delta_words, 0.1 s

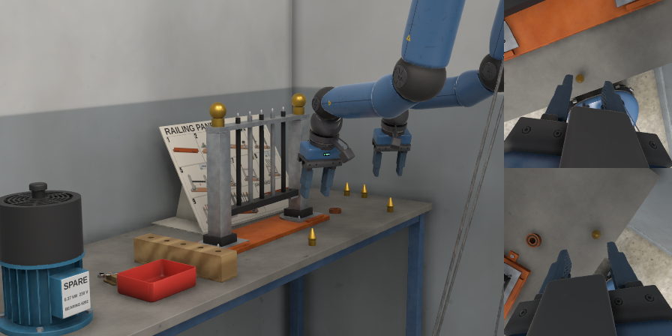R 375 358 2049, -3 94 35, 99 0 10, 56. L 147 353 1746, -12 96 27, 92 0 39, 44. Base. Camera 483, 0 17 99, 100 1 0

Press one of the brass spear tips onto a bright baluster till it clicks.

R right 17 down 35 away 9 tipaway 7 ccw 13 tipleft 2 L left 1 down 38 near 17 tipnear 2 tipright 1 B500500500
